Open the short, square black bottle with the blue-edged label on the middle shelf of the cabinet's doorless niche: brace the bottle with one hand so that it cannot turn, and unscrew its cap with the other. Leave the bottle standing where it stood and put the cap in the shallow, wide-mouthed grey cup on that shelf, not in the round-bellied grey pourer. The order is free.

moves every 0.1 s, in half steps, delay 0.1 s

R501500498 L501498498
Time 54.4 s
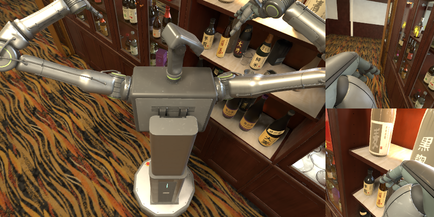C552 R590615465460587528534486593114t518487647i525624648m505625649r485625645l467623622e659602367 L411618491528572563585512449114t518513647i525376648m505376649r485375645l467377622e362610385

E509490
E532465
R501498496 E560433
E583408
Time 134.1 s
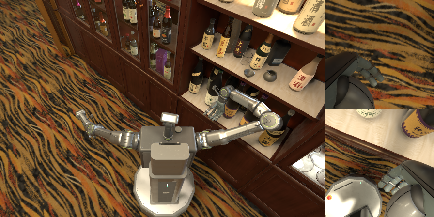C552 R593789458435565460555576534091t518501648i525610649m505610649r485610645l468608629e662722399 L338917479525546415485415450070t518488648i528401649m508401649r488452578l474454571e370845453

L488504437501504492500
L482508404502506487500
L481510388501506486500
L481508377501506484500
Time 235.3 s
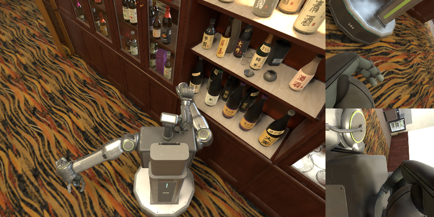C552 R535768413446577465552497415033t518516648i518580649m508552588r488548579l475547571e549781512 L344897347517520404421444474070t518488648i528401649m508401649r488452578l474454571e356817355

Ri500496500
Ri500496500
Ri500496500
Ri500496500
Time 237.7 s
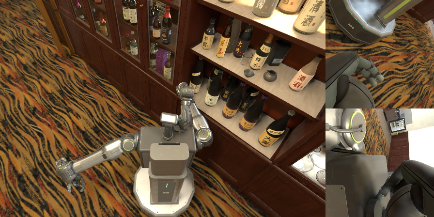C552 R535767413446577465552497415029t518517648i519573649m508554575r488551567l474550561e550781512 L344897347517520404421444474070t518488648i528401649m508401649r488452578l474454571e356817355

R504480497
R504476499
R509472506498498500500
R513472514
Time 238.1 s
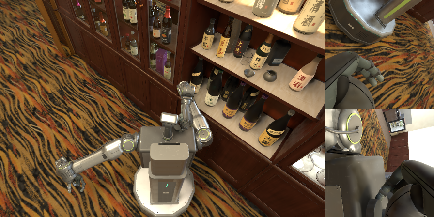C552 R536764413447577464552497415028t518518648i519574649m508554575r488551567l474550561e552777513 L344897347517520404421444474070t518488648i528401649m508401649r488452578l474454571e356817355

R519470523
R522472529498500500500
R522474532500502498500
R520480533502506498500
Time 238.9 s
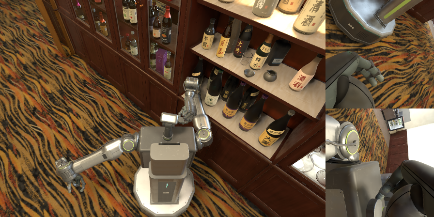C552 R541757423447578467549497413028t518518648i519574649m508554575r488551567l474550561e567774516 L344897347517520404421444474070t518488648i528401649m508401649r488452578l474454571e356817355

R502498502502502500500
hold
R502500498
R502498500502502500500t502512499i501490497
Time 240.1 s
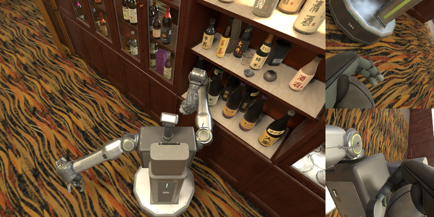C552 R543743434449586504530522407028t519518648i519574649m508554575r488551567l474550561e579750510 L344897347517520404421444474070t518488648i528401649m508401649r488452578l474454571e356817355

R529438480544524494500t500511498
R532442466542524496500
R536452453543526500500
R540460444542526505500
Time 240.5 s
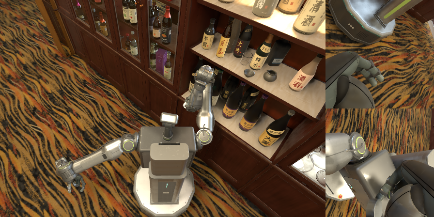C552 R548732432455583533518544412028t519518648i519574649m508554575r488551567l474550561e584728499 L344897347517520404421444474070t518488648i528401649m508401649r488452578l474454571e356817355

R544470439541526511500
R549478436537524515500
R551488436536524520500
R553496435535524522500
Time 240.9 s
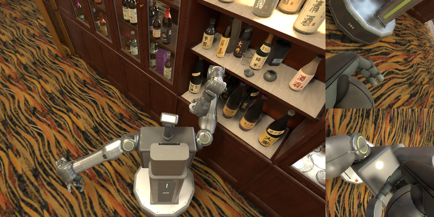C552 R555726423457569558501565424028t519518648i519574649m508554575r488551567l474550561e593709483 L344897347517520404421444474070t518488648i528401649m508401649r488452578l474454571e356817355

R553502435535522524500
R553508437533522526500
R556512439532520529500
R556514441532520529500
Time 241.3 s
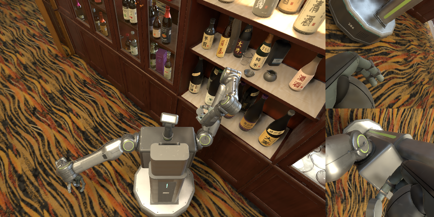C552 R566726412458545579477579443028t519518648i519574649m508554575r488551567l474550561e615698460 L344897347517520404421444474070t518488648i528401649m508401649r488452578l474454571e356817355

R557518443532520529500
R555520445530520529500
R556522451528518531500t499511499
R559522455529516533500
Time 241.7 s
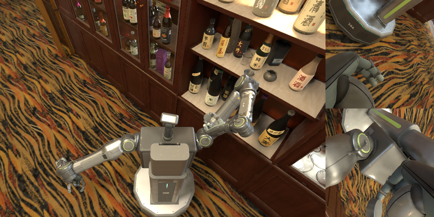C552 R574728403461524589459582461028t519518648i519574649m508554575r488551567l474550561e628696445 L344897347517520404421444474070t518488648i528401649m508401649r488452578l474454571e356817355

R562522460527516536500
R563520466523516538500
R565518476519516539500
R567516488516516540500
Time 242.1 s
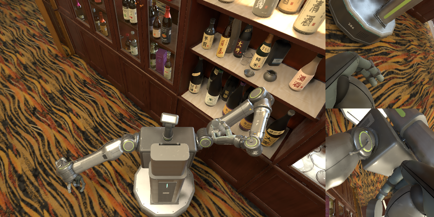C552 R586731396469498595436574481028t518518648i519574649m508554575r488551567l474550561e653707424 L344897347517520404421444474070t518488648i528401649m508401649r488452578l474454571e356817355

R565508500509516539500
R559500511505514536500
R551488523498514533500
R545478534491516530500
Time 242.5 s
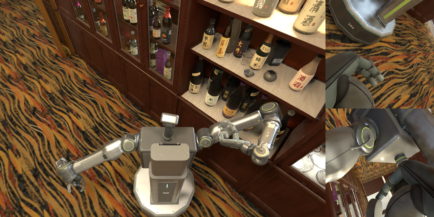C552 R596731397478489597421560489028t518518648i519574649m508554575r488551567l474550561e668723417 L344897347517520404421444474070t518488648i528401649m508401649r488452578l474454571e356817355

R535474534490516524500
R520482523
hold
hold
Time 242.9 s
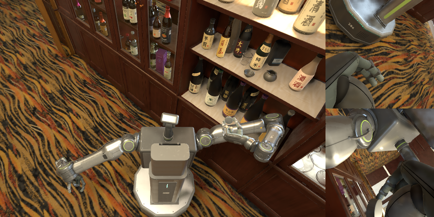C552 R602728402487492599413549493028t518518648i519574649m508554575r488551567l474550561e678741411 L344897347517520404421444474070t518488648i528401649m508401649r488452578l474454571e356817355

hold
hold
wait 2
R501500504
hold
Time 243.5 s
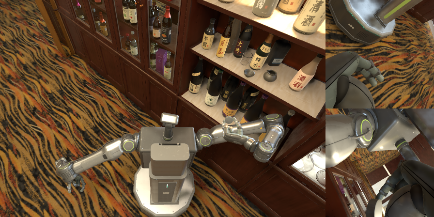C552 R602727402487491599413549493028t518518648i519574649m508554575r488551567l474550561e679742410 L344897347517520404421444474070t518488648i528401649m508401649r488452578l474454571e356817355

hold
hold
E499498
E493485
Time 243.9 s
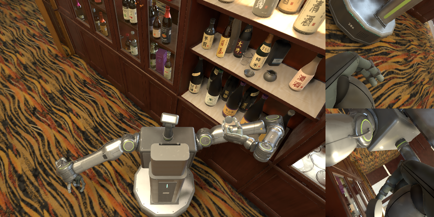C552 R602727402487491599413549493028t518518648i519574649m508554575r488551567l474550561e679743410 L344897347517520404421444474070t518488648i528401649m508401649r488452578l474454571e356817355

E479459
E462426
E446395
E434372
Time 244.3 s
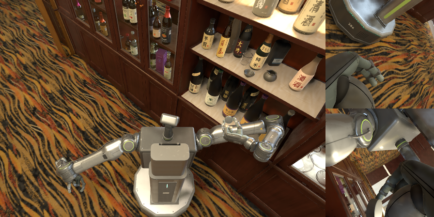C552 R602727402487491599413549493028t518518648i519574649m508554575r488551567l474550561e679743410 L344897347517520404421444474070t518488648i528401649m508401649r488452578l474454571e356817355

E428361
E429364
R503500501498500501500 E438380
E452408
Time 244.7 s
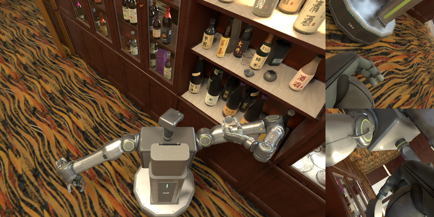C552 R602727402487491599413549493028t518518648i519574649m508554575r488551567l474550561e679743410 L344897347517520404421444474070t518488648i528401649m508401649r488452578l474454571e356817355

E471443
hold
hold
hold
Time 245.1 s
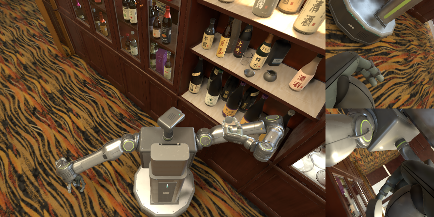C552 R602727402487492599413549493028t518518648i519574649m508554575r488551567l474550561e679743410 L344897347517520404421444474070t518488648i528401649m508401649r488452578l474454571e356817355

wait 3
Rt501511499
R501498501
R503496503
R502494506499500501500
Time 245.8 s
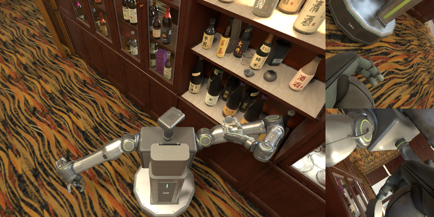C552 R602727402487492599413549493028t518518648i519574649m508554575r488551567l474550561e679743410 L344897347517520404421444474070t518488648i528401649m508401649r488452578l474454571e356817355

R504492507497500503500
R505490509496500504500
R505486512494500505500
R508482515493500507500
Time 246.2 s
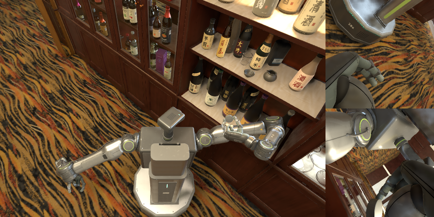C552 R602726403487494599412547492028t518518648i519574649m508554575r488551567l474550561e680745409 L344897347517520404421444474070t518488648i528401649m508401649r488452578l474454571e356817355

R509478519493502507500
R513470526490504509500
R513470526490504509500e502508496
R510478523490502506500e507526472
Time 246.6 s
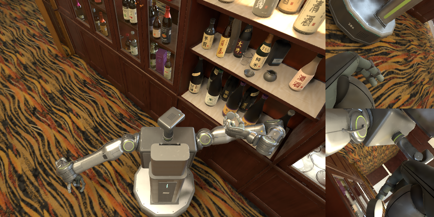C552 R604721408489500599410542490028t518518648i519574649m508554575r488551567l474550561e681749407 L344897347517520404421444474070t518488648i528401649m508401649r488452578l474454571e356817355

R508488515496502504500e512542447
R508486512496502504500e508542440
R510478518495504507500
R514472528491506508500
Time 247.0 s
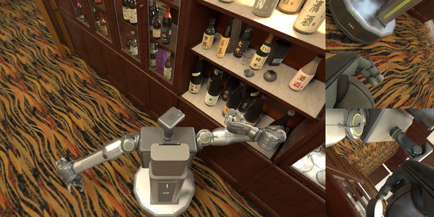C552 R605719410491504599409539490028t518518648i519574649m508554575r488551567l474550561e683755398 L344897347517520404421444474070t518488648i528401649m508401649r488452578l474454571e356817355

R515468535488508511500
R517468538488508511500
R519470537488510511500
R519470539490510509500
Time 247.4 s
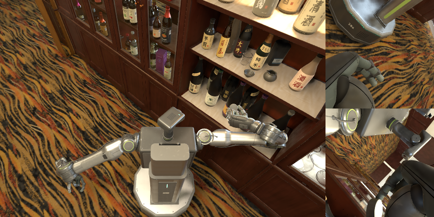C552 R608714416494510599406534491028t518518648i519574649m508554575r488551567l474550561e683757392 L344897347517520404421444474070t518488648i528401649m508401649r488452578l474454571e356817355

R520472538491512511500
R520472538491510511500
R520474538491510511500
R520478538492512509500
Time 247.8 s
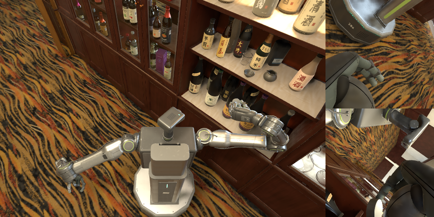C552 R611709422499517599404527495028t518518648i519574649m508554575r488551567l474550561e681756387 L344897347517520404421444474070t518488648i528401649m508401649r488452578l474454571e356817355

R520480535492512509500
R519482531494510508500
R517484528495508507500
R514486525497508505500
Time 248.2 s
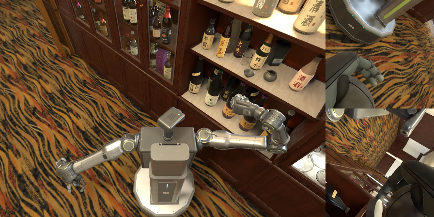C552 R615706429505522597402522500028t518518648i519574649m508554575r488551567l474550561e680755383 L344897347517520404421444474070t518488648i528401649m508401649r488452578l474454571e356817355

R512490519496508504500
R509494513
R507496507
R505498506500502503500
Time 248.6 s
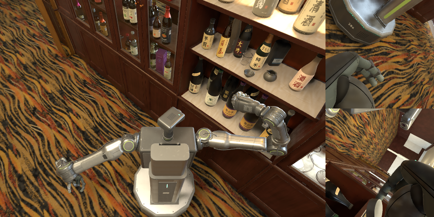C552 R616705432508524597402520503028t518518648i519574649m508554575r488551567l474550561e678754380 L344897347517520404421444474070t518488648i528401649m508401649r488452578l474454571e356817355

hold
R501500501
hold
hold
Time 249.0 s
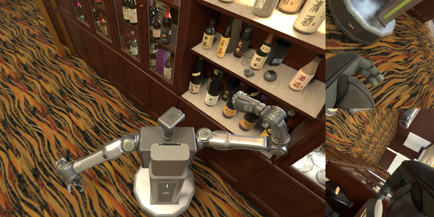C552 R617704432508524597402519504028t518518648i519574649m508554575r488551567l474550561e678754381 L344897347517520404421444474070t518488648i528401649m508401649r488452578l474454571e356817355

R515488526494504502500
R529476554487508506500
R541466576481512512500
R544464584481514512500
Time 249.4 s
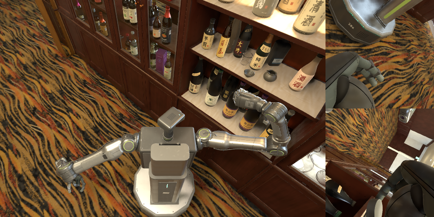C552 R620702437510529595402517506028t518518648i519574649m508554575r488551567l474550561e677752379 L344897347517520404421444474070t518488648i528401649m508401649r488452578l474454571e356817355

R549464585482516513500
R550464587482516513500
R550466590482516513500
R551468591485518513500
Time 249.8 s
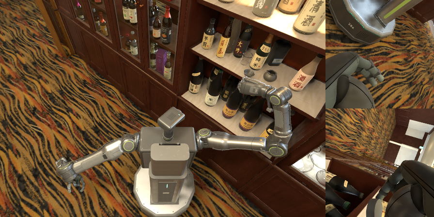C552 R629696454516544588401509513028t518518648i519574649m508554575r488551567l474550561e668739374 L344897347517520404421444474070t518488648i528401649m508401649r488452578l474454571e356817355

R551470594485518513500
R551472594485518513500
R550474592488518513500
R544484586488518513500
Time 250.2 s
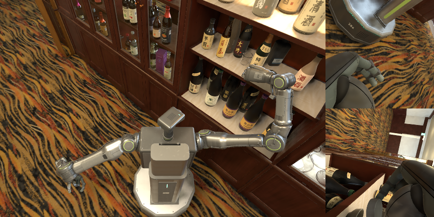C552 R638691470521554582403503523028t518518648i519574649m508554575r488551567l474550561e659726376 L344897347517520404421444474070t518488648i528401649m508401649r488452578l474454571e356817355

R536496577489516512500
R526512560491510511500
R515528538494504508500
R506536519495502507500
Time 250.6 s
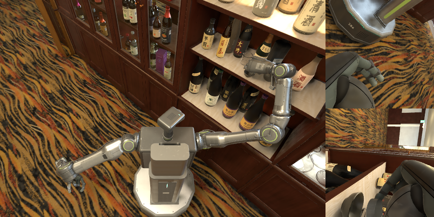C552 R642692480523560577404498529028t518518648i519574649m508554575r488551567l474550561e656720381 L344897347517520404421444474070t518488648i528401649m508401649r488452578l474454571e356817355

R504534507
R503528503
R500520500
R500514500
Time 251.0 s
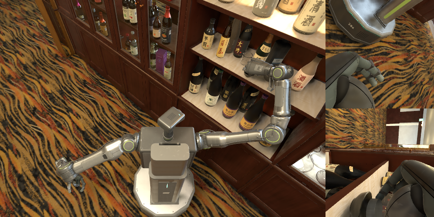C552 R643698482522562576405497530028t518518648i519574649m508554575r488551567l474550561e662726383 L344897347517520404421444474070t518488648i528401649m508401649r488452578l474454571e356817355

hold
hold
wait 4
R503500497
hold
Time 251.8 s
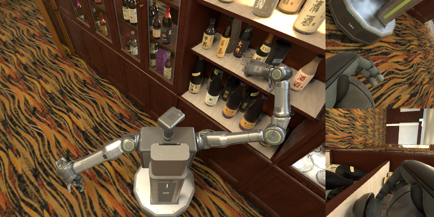C552 R642699482522562576405497530028t518518648i519574649m508554575r488551567l474550561e663727383 L344897347517520404421444474070t518488648i528401649m508401649r488452578l474454571e356817355

hold
R503500500
R503500500t502511499i501489497
hold
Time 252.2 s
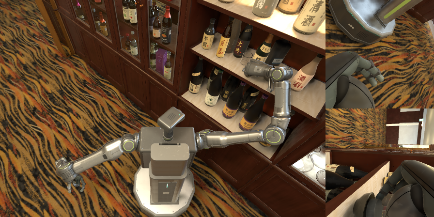C552 R643699482522562576405497530028t518518648i519574649m508554575r488551567l474550561e663727383 L344897347517520404421444474070t518488648i528401649m508401649r488452578l474454571e356817355

Rt501508500i501492498
Rt500502500i501498500
Rt499500500i501500500
Rt499499500i500501500
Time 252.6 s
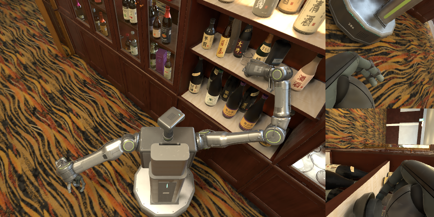C552 R643699482522562576405497530029t519517648i519575650m508554575r488551567l474550561e663727383 L344897347517520404421444474070t518488648i528401649m508401649r488452578l474454571e356817355

hold
Rt500499500i500501500
Rt500497499i500503499
Rt500494499i500509499m500500502r500498503l500499502
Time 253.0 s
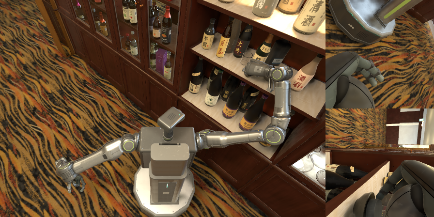C552 R643699482522562576405497530032t518516648i519577649m508554575r488551567l474550561e663727383 L344897347517520404421444474070t518488648i528401649m508401649r488452578l474454571e356817355

Rt499493500i499515500m500500505r500499504l501498506
Ri499515500m500499507r500499504l500498504
Rt500499500m500500507r500499508l501498506
Rt500502500m499500507l501499505
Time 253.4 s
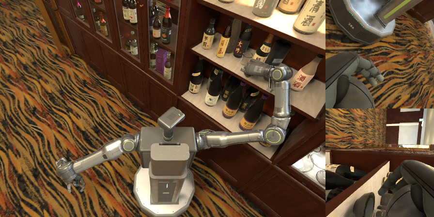C552 R643699482522562576405497530046t518509648i518592649m508553581r488549572l474548565e663727383 L344897347517520404421444474070t518488648i528401649m508401649r488452578l474454571e356817355

Rt500503500m499499506r500499505
Rt500503500
Rt500503500m500499502r500500501l500500501
Rt500503500r500500501
R503498500t500503500
R503488500t500503500
